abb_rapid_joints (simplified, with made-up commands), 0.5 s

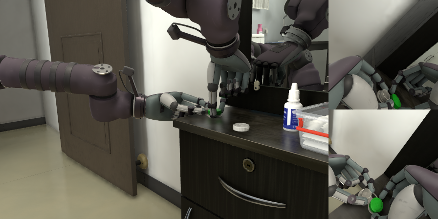R joints 26 29 20 76 -18 36 -7, 712 -413 640, 4 14 -99, 100 1 4, 17, tips 15 18 139, 15 65 141, 7 35 76, -9 34 65, -22 32 60. L joints -9 82 55 58 -8 -3 21, 720 -375 634, -8 -99 -12, -100 8 0, 7, tips 15 -26 139, 16 -59 140, 7 -38 65, -9 -37 57, -23 -36 52. Torso joints 111. Camera 92 -680 789, 81 54 -21, 55 -84 -4
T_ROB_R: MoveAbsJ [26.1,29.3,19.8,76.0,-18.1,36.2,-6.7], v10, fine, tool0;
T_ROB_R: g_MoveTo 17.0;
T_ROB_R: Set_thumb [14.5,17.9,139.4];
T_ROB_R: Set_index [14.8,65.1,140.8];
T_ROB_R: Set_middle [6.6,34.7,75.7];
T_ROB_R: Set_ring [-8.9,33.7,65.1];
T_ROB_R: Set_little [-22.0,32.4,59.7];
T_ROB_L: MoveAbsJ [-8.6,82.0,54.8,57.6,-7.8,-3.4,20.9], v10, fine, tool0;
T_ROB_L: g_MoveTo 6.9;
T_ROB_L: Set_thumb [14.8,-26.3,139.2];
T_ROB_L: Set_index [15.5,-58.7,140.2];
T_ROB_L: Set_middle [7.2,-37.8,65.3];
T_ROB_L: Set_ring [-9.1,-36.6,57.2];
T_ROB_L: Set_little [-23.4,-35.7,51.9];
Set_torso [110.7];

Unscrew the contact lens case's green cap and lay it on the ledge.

T_ROB_R: MoveAbsJ [13.5,26.1,3.9,83.8,-27.1,28.4,18.0], v150, fine, tool0;
T_ROB_R: Set_thumb [13.9,17.1,139.4];
T_ROB_R: Set_index [14.0,65.7,140.7];
T_ROB_R: Set_middle [6.6,35.3,78.9];
T_ROB_R: Set_ring [-8.9,32.1,69.4];
T_ROB_R: Set_little [-22.0,31.4,62.7];
T_ROB_L: g_MoveTo 0.0;
T_ROB_L: Set_thumb [16.1,-44.6,134.2];
T_ROB_L: Set_index [17.5,-40.6,133.3];
T_ROB_L: Set_middle [7.1,-37.8,65.2];
T_ROB_L: Set_ring [-9.0,-36.7,57.1];
